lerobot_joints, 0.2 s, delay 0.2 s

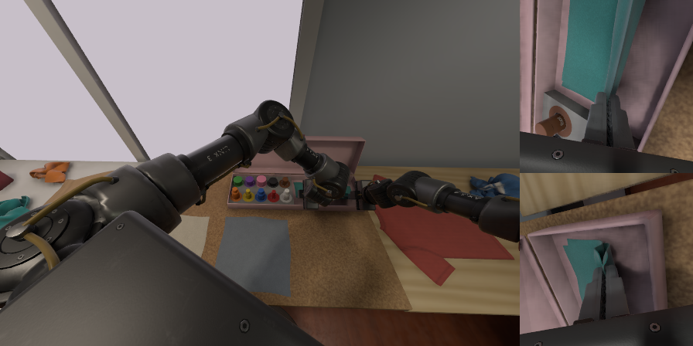R joints 86 13 -121 72 -30 -12 -149, 696 -85 843, 47 26 -84, -74 -41 -54, 2. L joints 89 -4 -126 81 -69 -25 119, 598 93 843, 47 25 -84, -74 -40 -54, 2. Torso joints 764. Base. Head 30 47. Camera 119 39 1460, 59 34 -73, 50 -87 0
{"right_j1.pos": 85.8, "right_j2.pos": 13.1, "right_j3.pos": -121.2, "right_j4.pos": 71.8, "right_j5.pos": -30.3, "right_j6.pos": -12.1, "right_j7.pos": -149.0, "right_grip.pos": 2, "left_j1.pos": 89.3, "left_j2.pos": -4.4, "left_j3.pos": -126.2, "left_j4.pos": 81.4, "left_j5.pos": -68.9, "left_j6.pos": -24.7, "left_j7.pos": 118.7, "left_grip.pos": 2, "t1.pos": 764.2, "forward.pos": 0.0, "left.pos": 0.0, "turn_left.pos": 0.0, "pan.pos": 30.1, "tilt.pos": 46.9}

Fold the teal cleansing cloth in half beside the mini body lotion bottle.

{"right_j1.pos": 85.2, "right_j2.pos": 14.2, "right_j3.pos": -121.6, "right_j4.pos": 73.8, "right_j5.pos": -29.4, "right_j6.pos": -13.8, "right_j7.pos": -149.1, "right_grip.pos": 0, "left_j1.pos": 88.1, "left_j2.pos": -5.7, "left_j3.pos": -126.5, "left_j4.pos": 81.3, "left_j5.pos": -70.0, "left_j6.pos": -25.6, "left_j7.pos": 120.4, "left_grip.pos": 4, "t1.pos": 764.2, "forward.pos": 0.0, "left.pos": 0.0, "turn_left.pos": 0.0, "pan.pos": 30.0, "tilt.pos": 47.1}
